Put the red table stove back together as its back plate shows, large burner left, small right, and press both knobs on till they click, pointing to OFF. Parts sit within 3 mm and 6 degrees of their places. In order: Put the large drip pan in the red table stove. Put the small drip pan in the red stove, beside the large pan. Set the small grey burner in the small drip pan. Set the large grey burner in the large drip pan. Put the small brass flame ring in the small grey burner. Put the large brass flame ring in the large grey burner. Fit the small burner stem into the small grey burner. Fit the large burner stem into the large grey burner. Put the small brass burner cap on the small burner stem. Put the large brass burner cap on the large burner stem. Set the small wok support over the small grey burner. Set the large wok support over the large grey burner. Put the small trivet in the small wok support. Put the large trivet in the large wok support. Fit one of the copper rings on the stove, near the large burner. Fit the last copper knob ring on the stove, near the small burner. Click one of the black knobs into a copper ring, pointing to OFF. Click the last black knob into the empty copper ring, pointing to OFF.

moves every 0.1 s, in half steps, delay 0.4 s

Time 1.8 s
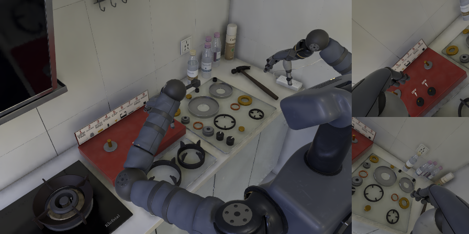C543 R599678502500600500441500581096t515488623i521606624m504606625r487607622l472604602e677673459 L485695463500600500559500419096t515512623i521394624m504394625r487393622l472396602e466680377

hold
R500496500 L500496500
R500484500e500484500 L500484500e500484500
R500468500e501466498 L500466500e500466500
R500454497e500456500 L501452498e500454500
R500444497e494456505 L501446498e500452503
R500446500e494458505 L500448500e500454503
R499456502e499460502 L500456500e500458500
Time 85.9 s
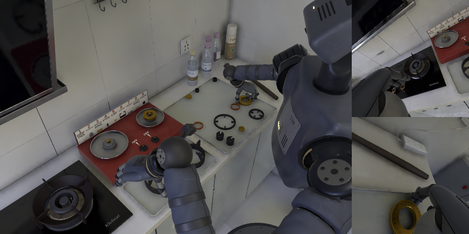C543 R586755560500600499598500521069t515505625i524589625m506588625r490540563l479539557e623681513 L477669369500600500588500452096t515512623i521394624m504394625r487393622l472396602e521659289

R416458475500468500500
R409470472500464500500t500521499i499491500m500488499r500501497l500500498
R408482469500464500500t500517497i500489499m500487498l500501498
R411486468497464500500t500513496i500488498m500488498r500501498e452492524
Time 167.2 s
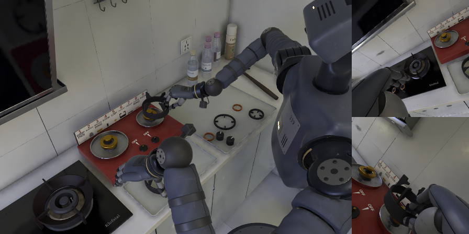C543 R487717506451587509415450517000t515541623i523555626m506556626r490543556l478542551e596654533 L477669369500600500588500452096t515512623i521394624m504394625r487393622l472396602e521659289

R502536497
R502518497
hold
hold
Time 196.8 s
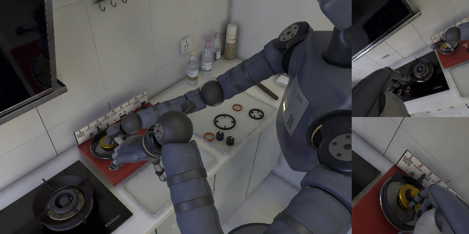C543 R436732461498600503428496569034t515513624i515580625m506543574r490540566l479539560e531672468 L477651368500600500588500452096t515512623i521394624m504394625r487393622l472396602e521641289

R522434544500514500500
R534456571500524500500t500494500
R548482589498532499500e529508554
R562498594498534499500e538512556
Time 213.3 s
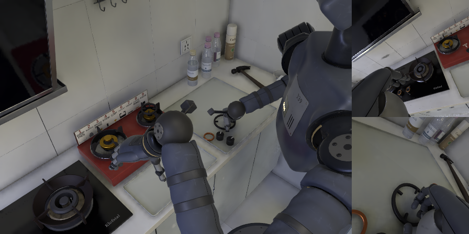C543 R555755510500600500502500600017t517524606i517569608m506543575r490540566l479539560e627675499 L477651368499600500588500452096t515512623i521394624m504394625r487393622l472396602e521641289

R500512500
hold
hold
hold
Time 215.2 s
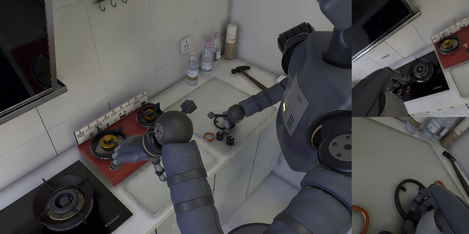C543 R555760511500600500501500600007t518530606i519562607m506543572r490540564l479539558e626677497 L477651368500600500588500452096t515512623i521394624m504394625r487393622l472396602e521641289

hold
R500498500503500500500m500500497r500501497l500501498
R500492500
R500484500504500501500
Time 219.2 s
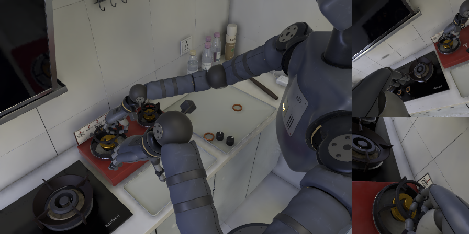C543 R435726472497600499400496493007t518532606i518563608m506545563r490543556l478541551e538670490 L477651369500600500588500452096t515512623i521394624m504394625r487393622l472396602e521641289

R498500503498496503500
R500504503
R500506500t503525485i506473479
R501510498
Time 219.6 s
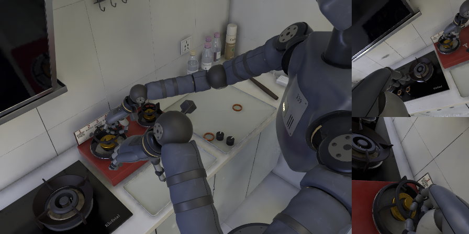C543 R434726473496600500400496493007t518532606i518563608m506545563r490543556l478541551e538670490 L476651368500600500588500452096t515512623i521394624m504394625r487393622l472396602e521641289

R498508499
R500508500
R500508500500500500500
R503510500
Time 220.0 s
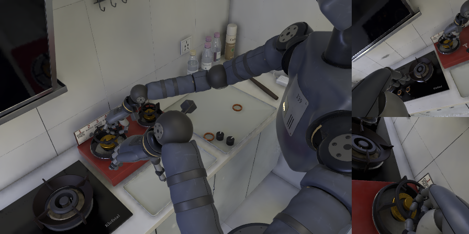C543 R434727473495600499401495491007t518532606i518563608m506545563r490543556l478541551e539670490 L477651369500600500588500452096t515512623i521394624m504394625r487393622l472396602e521641289

R501506498
hold
hold
hold
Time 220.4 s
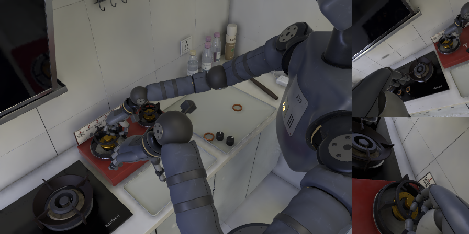C543 R434729473495600499401495491007t518532607i518563608m506545563r490543556l478541551e538670489 L477651368500600500588500452096t515512623i521394624m504394625r487393622l472396602e521641289

R500504500t501514493i503484491
Rt500501500i500499500
Rt500499500i500502500
Rt500497500i500503500
Rt500496500i500504500
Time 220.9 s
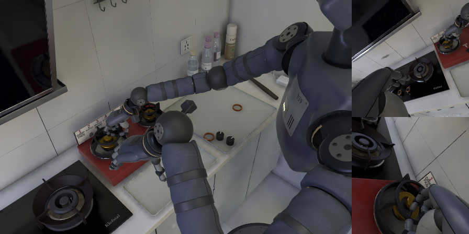C543 R434730473495600499401495491007t518532606i518563608m506545563r490543556l478541551e538670489 L477651368499600500588500452096t515512623i521394624m504394625r487393622l472396602e521641289

Rt499493500i499506500m500499503r500499502l500499501
Rm500499507r501497503l501498505
Rt500497500i500502499m500498507r500499505l500499504
Rm500499507r500499503l500499503
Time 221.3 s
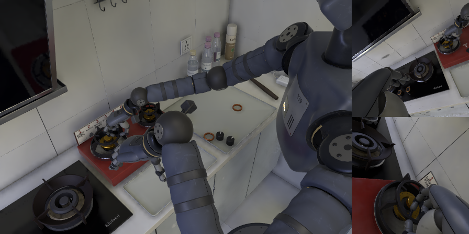C543 R434730473495600499401495491011t517530606i518565608m506545563r490543556l478541551e538670489 L477651368500600500588500452096t515512623i521394624m504394625r487393622l472396602e521641289

Rm500500505r500501505l501499505
Rr500499505l501499504
R500498500r500499505l501500504
Rm500500501
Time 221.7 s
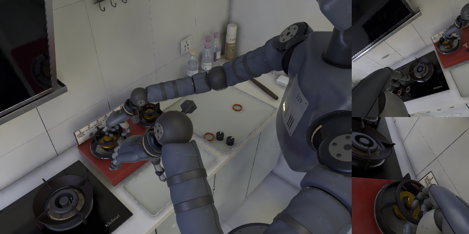C543 R434730473495600499401495491018t517524606i517570608m506543569r490541560l478540555e538670489 L477651368500600500588500452096t515512623i521394624m504394625r487393622l472396602e521641289

hold
R500498500
hold
R500490500
R502474501
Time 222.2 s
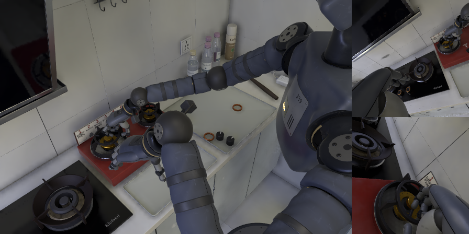C543 R434730473495600499401495491018t517524606i517570607m506543574r490540566l479539560e538670489 L477651368499600500588500452096t515512623i521394624m504394625r487393622l472396602e521641289

R502460501
R500452500
R500460500
R500480500
hold
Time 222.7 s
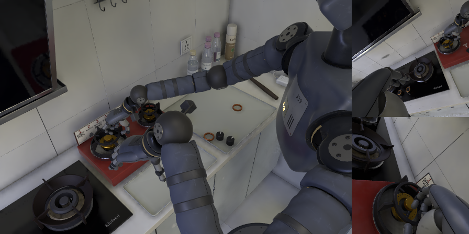C543 R434726473495600499401495491018t517524606i517570607m506543574r490540566l479539560e539670490 L477651368500600500588500452096t515512623i521394624m504394625r487393622l472396602e521641289

hold
hold
hold
Rt500499501i499501502m500500501
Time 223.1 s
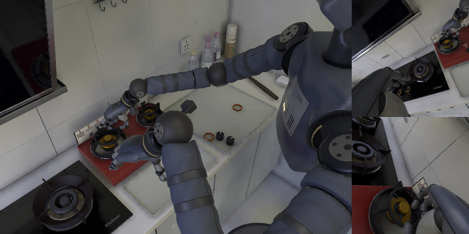C543 R434720473495600499401495491018t517524606i517570607m506543574r490540566l479539560e539668492 L477651368500600500588500452096t515512623i521394624m504394625r487393622l472396602e521641289

Rt501494509i499508511m499501512
Rt500482516i501522517m499514534
Rt501471516i505530514m499544547
Rt498471508i506526505m501558538
Rt498482501i505513500m501547518
Rt497492498i503505499m501526502
Rt499497499i502501500
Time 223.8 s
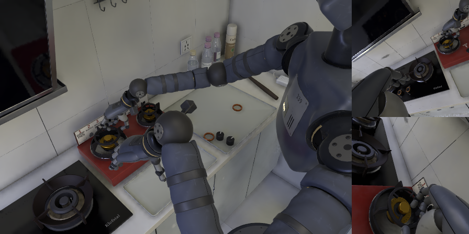C543 R434720473495600499401495491030t518517615i516580619m505544588r490540566l479539560e539668492 L477651368500600500588500452096t515512623i521394624m504394625r487393622l472396602e521641289

hold
hold
hold
R514486508500506500500t500513501i500492501m500491500
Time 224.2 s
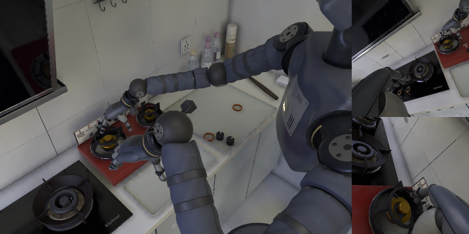C543 R434720473495600499401495491096t516490623i523606624m506602626r490540566l479539560e539668492 L477651368500600500588500452096t515512623i521394624m504394625r487393622l472396602e521641289

R532474517500516500500t500517501i500488501m500488500
R557478530500526500500i500487500m500488500e550508543
R576488539500532500500t500512500i500489500m500488500
R583496542500536497500i500490500m500489500
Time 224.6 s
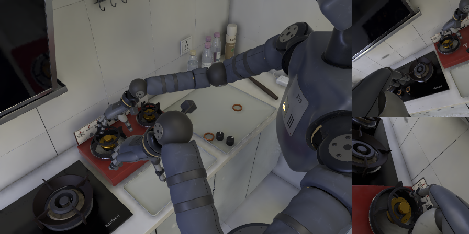C543 R434720473495600499401495491096t515488623i524606624m506606625r490540566l479539560e539668492 L477651368500600500588500452096t515512623i521394624m504394625r487393622l472396602e521641289

R583502542500538497500t500517500m500493500r500500499l500500499
R583504542500538497500t500502500i500498500m500498500r500500501l500499500
R583504542501538498500t500511499i500494500m500494499r500500499l500500499
R582504544501538498500t500494500i500499500m500499500r500500501l500500501
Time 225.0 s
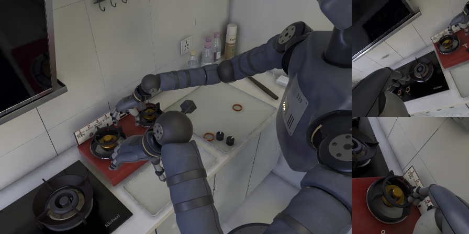C543 R447716480495600500401495511068t515507624i524589625m506590625r490540566l479539560e549670501 L477651369500600500588500452096t515512623i521394624m504394625r487393622l472396602e521641289

R584506545498536499500
R585506544498536499500
R585504544500538497500l501500500
R582504544500538497500e557490520
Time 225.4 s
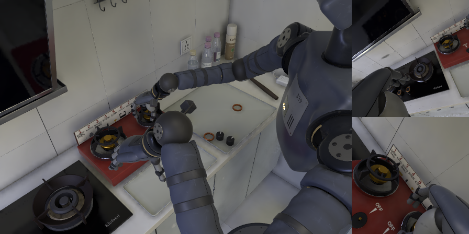C543 R465716489496600501408496539051t515517624i524582625m506583625r490540566l478539559e564673507 L477651368500600500588500452096t515512623i521394624m504394625r487393622l472396602e521641289

R582508544500538497500e557488520
R582512544501538498500e558488516
R583516542500538497500
R585522544500536497500
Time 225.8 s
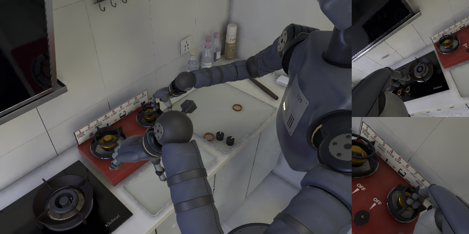C543 R483717499497600501422496563058t515510624i524583625m506584625r490540567l479539560e578674512 L477651369500600500588500452096t515512623i521394624m504394625r487393622l472396602e521641289

R585526544500536497500
R583528542500538500500
R582530544500538500500
R583530542500538497500e552490497
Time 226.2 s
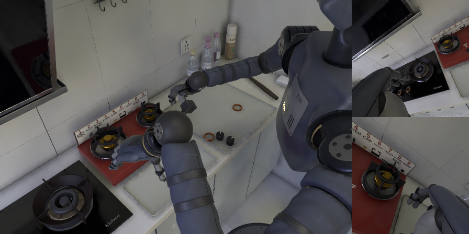C543 R501720508498600502443497582058t515510624i524583625m506584625r490540567l479539560e591671516 L477651368500600500588500452096t515512623i521394624m504394625r487393622l472396602e521641289

R582530544500538497500e551488496
R582530544500538500500e552490491
R583530542500538500500
R585530544498536499500
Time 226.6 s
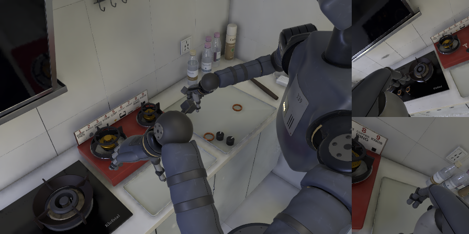C543 R519726518498600502467498594058t515510624i524583625m506584625r490540567l479539560e604669516 L477651368500600500588500452096t515512623i521394624m504394625r487393622l472396602e521641289

R585530544500536497500
R583530542501538498500
R582530544500538500500e538498479
R582530544500538500500e536496482
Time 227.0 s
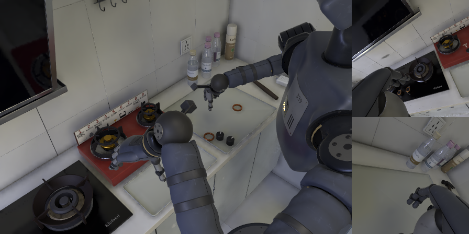C543 R537732527499600501495499600058t515510624i524583625m506584625r490540567l479539560e616667514 L477651369500600500588500452096t515512623i521394624m504394625r487393622l472396602e521641289

R583530542498536499500e533498480
R582534541498536499500e527502478
R576538539500534500500e520506477
R556536529500526500500
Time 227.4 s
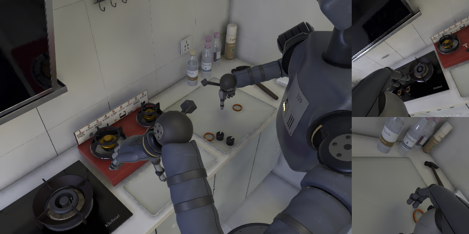C543 R555739537500600501523499597058t515510624i524583625m506584625r490540567l479539560e625666509 L477651368500600500588500452096t515512623i521394624m504394625r487393622l472396602e521641289

R534532518501516498500
R514520508
hold
hold
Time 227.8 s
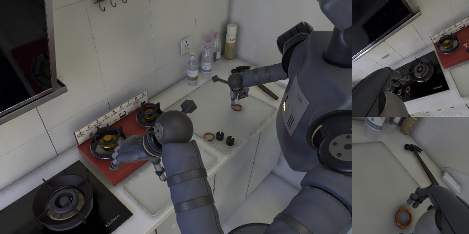C543 R571747546500600500547500588058t515510624i524583625m506584625r490540567l479539560e631666505 L477651369499600500588500452096t515512623i521394624m504394625r487393622l472396602e521641289

hold
hold
hold
R500508500499500502500
R500516500
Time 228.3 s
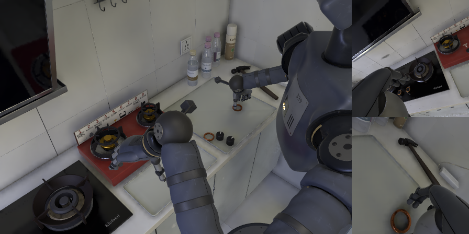C543 R574750547500600500551500586058t515510624i524583625m506584625r490540567l479539560e631668503 L477651368500600500588500452096t515512623i521394624m504394625r487393622l472396602e521641289

R501522498
R503524500
R501522498
R500516500
hold
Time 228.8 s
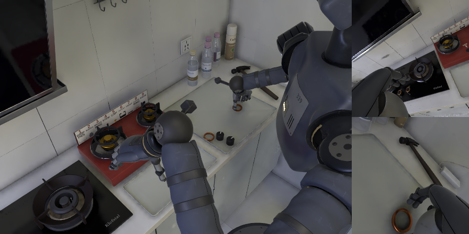C543 R574752547500600500551500586058t515510624i524583625m506584625r490540567l479539560e631669502 L477651369500600500588500452096t515512623i521394624m504394625r487393622l472396602e521641289

hold
Ri500501500m501500501
Rt500499500
Rt500504500i500496500m501496500
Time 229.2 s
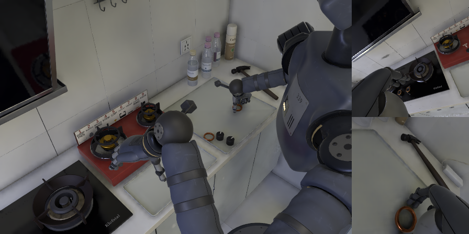C543 R574756547500600500551500586058t515510624i523583625m506584625r490540567l479539560e630671501 L477651368499600500588501452096t515512623i521394624m504394625r487393622l472396602e521641289

Rt500505500i500495500m500495500
hold
Rt500505500i500495500m500495500
Rt500505500i500495500m500495500
hold
Rt500499500i500495500m500496500
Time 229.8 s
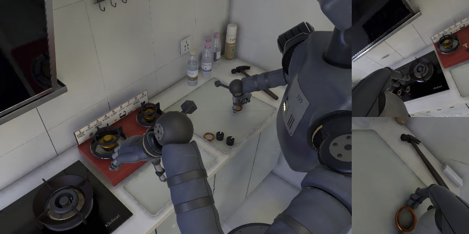C543 R574756547500600500551500586055t515511624i523581625m506581625r490540567l479539560e630671501 L477651368499600500588501452096t515512623i521394624m504394625r487393622l472396602e521641289

Rt500499500i500495500m500496500
Ri500495500m500496500
Ri500495500m500501500
Ri500494500
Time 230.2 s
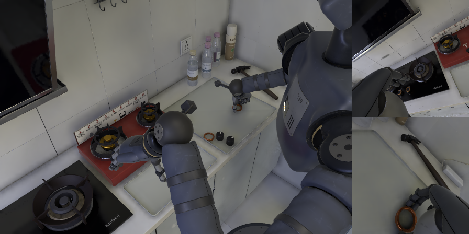C543 R574756547499600500551500586048t515514624i524578625m506576625r490540567l479539560e630671501 L477651368499600500588501452096t515512623i521394624m504394625r487393622l472396602e521641289

hold
Ri500494500
Ri500493499
hold
Rt500504500i499497499m500499500
Rt501510499i499496499m500497499r500500498l500500498
Rt501515499i499493499m500494499r500500497l500500497
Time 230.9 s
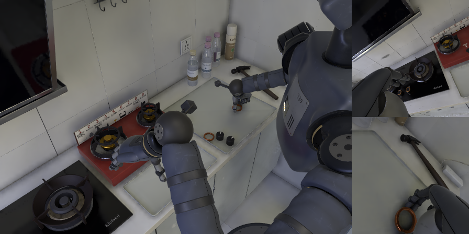C543 R574755548500600501551499586047t515512624i524574626m506575625r490540567l479539560e630671501 L477651368499600500588501452096t515512623i521394624m504394625r487393622l472396602e521641289

Rt502516498i499491499m500494499
Ri499490498m500494499r500500497l501500497
Rt501515498m500493498r500500497
Rl501501498
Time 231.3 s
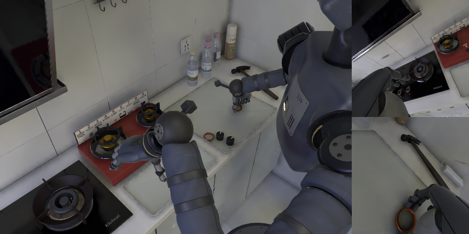C543 R574756548499600500551500586044t515514624i524573625m506574625r490540566l479539559e630671501 L477651368499600500588501452096t515512623i521394624m504394625r487393622l472396602e521641289

Ri499489498r500500497l500500498
hold
R501498498r500500497l500500498
R500490500500500500500
R499484502
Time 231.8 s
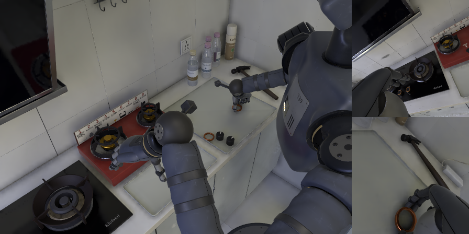C543 R574756548499600500551500586043t515515624i524573625m506573625r490540561l479540555e630671501 L477651368499600500588501452096t515512623i521394624m504394625r487393622l472396602e521641289

R498480499r500501498l500501498e506488509
R490470493500496500500e506484512
R476460485500490500500e504486511
R454462468500482500500r499502499l500501499e495492514
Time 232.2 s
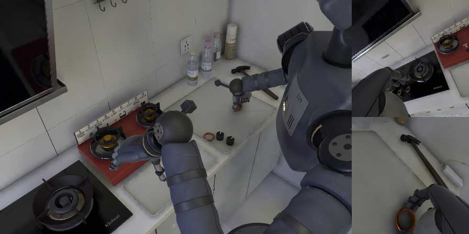C543 R574754548499600500551500586042t515515624i524572625m506573625r490540558l479540553e630670501 L477651369500600500588500452096t515512623i521394624m504394625r487393622l472396602e521641289

R430468453500474500500e481500516
R415476444500468500500e469508514
R412480441500466500500e462514514
R413484440500466500500e458516513
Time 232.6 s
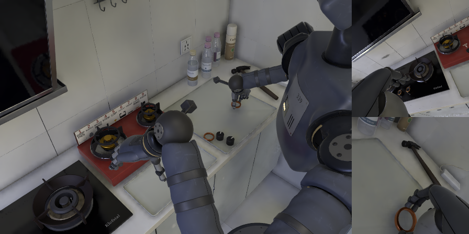C543 R571748545499600500546500589042t515515624i524572625m506573625r490541557l478541551e631668503 L477651368499600500588501452096t515512623i521394624m504394625r487393622l472396602e521641289

R413484440500466500500
R413484440500466500500
R413484440497466500500
R413484440497466500500
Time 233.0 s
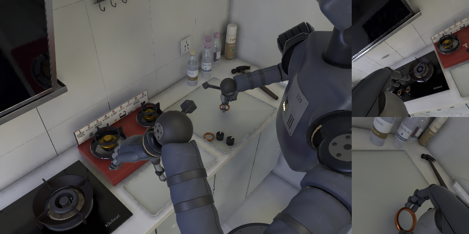C543 R553743533499600501525500597042t515515624i524572625m506573625r490542556l478541551e625669506 L477651368500600500588500452096t515512623i521394624m504394625r487393622l472396602e521641289

R413484440499466502500e442520501
R413486440500466500500e438520499
R413486440500464500500e436520495
R413486440499466502500e437520490
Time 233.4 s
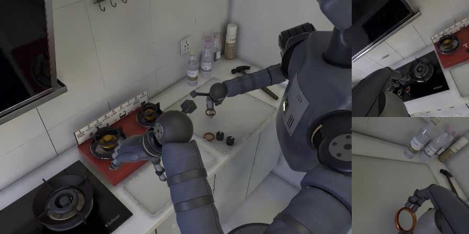C543 R534739520500600500499500600042t515515624i524572625m506573625r490542556l478541551e614674508 L477651369499600500588500452096t515512623i521394624m504394625r487393622l472396602e521641289

R412486441499466502500t502516498r500501500
R413488440499466502500
R413488440500466500500
R413488440500466500500
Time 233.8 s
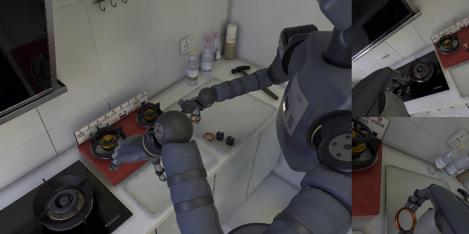C543 R515736506500600500474500596042t515515624i524572625m506573625r490542556l478541551e601678507 L477651369499600500588500452096t515512623i521394624m504394625r487393622l472396602e521641289

R413490440499464502500
R413492440499464502500
R413492440499466502500e428500476
R413494440500466500500e426496475
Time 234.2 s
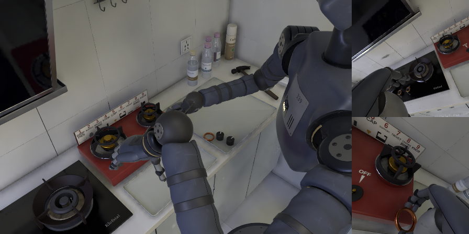C543 R496733494500600500450500587042t515515625i524572625m506573625r490543556l478541551e586683503 L477651369499600500588500452096t515512623i521394624m504394625r487393622l472396602e521641289

R413498440500466500500e430494470
R418508443499468502500e436496465
R427520450499472502500e445496466
R457532468499482502500
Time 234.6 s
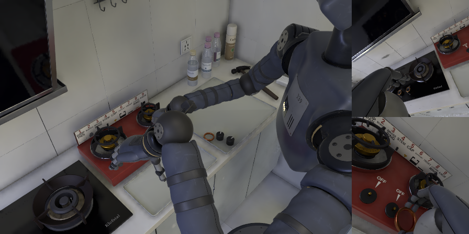C543 R478732480500600500430500571042t515515625i524572625m506573625r490543556l478541551e571684497 L477651369499600500588501452096t515512623i521394624m504394625r487393622l472396602e521641289

R484536488
R500526500
hold
hold
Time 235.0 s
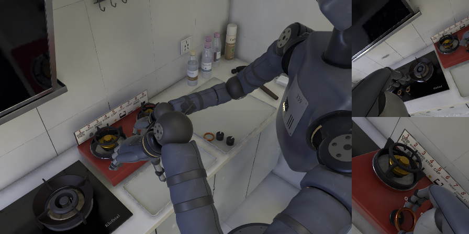C543 R461735469500600500416500554042t515515625i524572625m506573625r490543556l478541551e557683490 L477651368500600500588500452096t515512623i521394624m504394625r487393622l472396602e521641289

hold
hold
R500500503
R498500506
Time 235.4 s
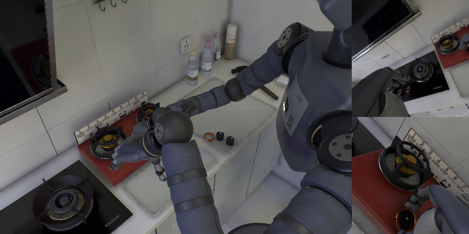C543 R460739468500600499415500553042t515515625i524572625m506573625r490543556l478541551e556684488 L477651369499600500588500452096t515512623i521394624m504394625r487393622l472396602e521641289

R499502504
R499504502
R500506500
R501508498
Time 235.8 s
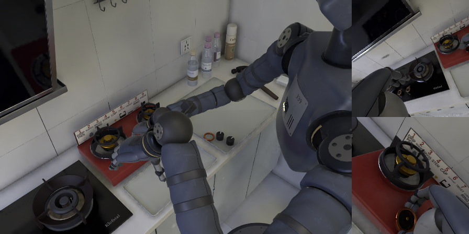C543 R460739468500600499415500553042t515515625i524572625m506573625r490543556l478541551e556684488 L477651368500600500588500452096t515512623i521394624m504394625r487393622l472396602e521641289

R501510498
R500510500
hold
hold
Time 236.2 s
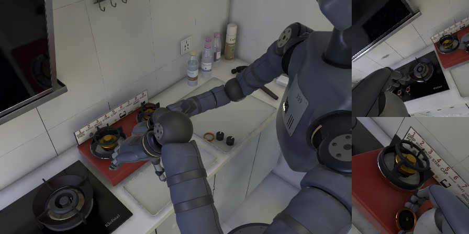C543 R460740469499600499415500553042t515515625i524572625m506573625r490543556l478541551e556684488 L477651368500600500588500452096t515512623i521394624m504394625r487393622l472396602e521641289

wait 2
Rt501508499i499495499m500497499
Rt500501500i500500501m500499500
Rt500498500i500502500m500502500
Rt500498500i500503500m500503500
Rt500497500i500504500m500504500
Rt500493500i500511500m500509500r500499502l500499501
Rt500494500i500514500m500509501r500500504l501498505
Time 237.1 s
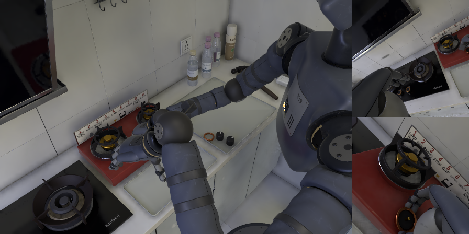C543 R460741469499600499415500553044t515513625i524573626m506573625r490543556l478541551e556684487 L477651368499600500588500452096t515512623i521394624m504394625r487393622l472396602e521641289

Rt500498500i499514499m500507500r500499504
Ri499509499r500497504
Ri499500500m500503500r500498504l500500502
Ri500496501m500503501r500499505l500500502
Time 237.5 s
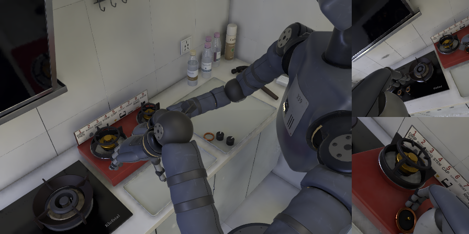C543 R460742469499600499415500553056t515508625i524579626m506580625r490542557l478541551e556684487 L477651368499600500588500452096t515512623i521394624m504394625r487393622l472396602e521641289

hold
R500500500i500497500m500503501r500500502l500500502
R500500500r500500501
Rl500500502
